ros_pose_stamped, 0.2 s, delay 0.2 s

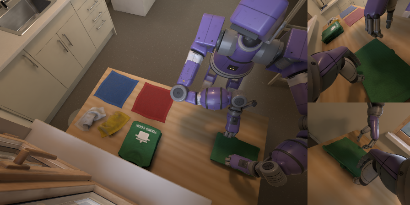R 376 93 909, -7 5 -100, 98 20 -6, 34, tips 15 22 124, 21 71 125, 4 71 126, -12 72 122. L 537 162 898, -6 19 -98, 9 98 18, 34, tips 15 -23 124, 21 -71 125, 4 -71 125, -13 -72 122. Base. Camera 752 -139 1816, -37 -24 -90, -39 92 -8
right_pose: {position: {x: 0.3761, y: 0.0925, z: 0.9090}, orientation: {x: -0.634, y: -0.772, z: 0.004, w: 0.043}}
right_gripper: {position: 0.0336}
right_thumb: {thumb_x: 0.0149, thumb_y: 0.0224, thumb_z: 0.1244}
right_index: {index_x: 0.0211, index_y: 0.0710, index_z: 0.1253}
right_middle: {middle_x: 0.0042, middle_y: 0.0712, middle_z: 0.1255}
right_ring: {ring_x: -0.0122, ring_y: 0.0716, ring_z: 0.1217}
left_pose: {position: {x: 0.5370, y: 0.1619, z: 0.8977}, orientation: {x: -0.041, y: -0.994, z: -0.093, w: 0.034}}
left_gripper: {position: 0.0338}
left_thumb: {thumb_x: 0.0146, thumb_y: -0.0225, thumb_z: 0.1242}
left_index: {index_x: 0.0207, index_y: -0.0712, index_z: 0.1255}
left_middle: {middle_x: 0.0041, middle_y: -0.0714, middle_z: 0.1253}
left_ring: {ring_x: -0.0126, ring_y: -0.0720, ring_z: 0.1215}
base: {forward: 0.0000, left: 0.0000, turn_left: 0.000}

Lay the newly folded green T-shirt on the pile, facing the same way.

right_pose: {position: {x: 0.3789, y: 0.0714, z: 0.9056}, orientation: {x: -0.739, y: -0.669, z: 0.007, w: 0.074}}
right_gripper: {position: 0.0338}
right_thumb: {thumb_x: 0.0150, thumb_y: 0.0221, thumb_z: 0.1245}
right_index: {index_x: 0.0211, index_y: 0.0712, index_z: 0.1253}
right_middle: {middle_x: 0.0042, middle_y: 0.0714, middle_z: 0.1256}
left_pose: {position: {x: 0.5367, y: 0.1319, z: 0.8931}, orientation: {x: -0.049, y: -0.991, z: -0.114, w: 0.042}}
left_gripper: {position: 0.0341}
left_thumb: {thumb_x: 0.0148, thumb_y: -0.0228, thumb_z: 0.1243}
left_index: {index_x: 0.0207, index_y: -0.0714, index_z: 0.1255}
left_middle: {middle_x: 0.0041, middle_y: -0.0716, middle_z: 0.1254}
base: {forward: -0.0002, left: 0.0000, turn_left: 0.000}
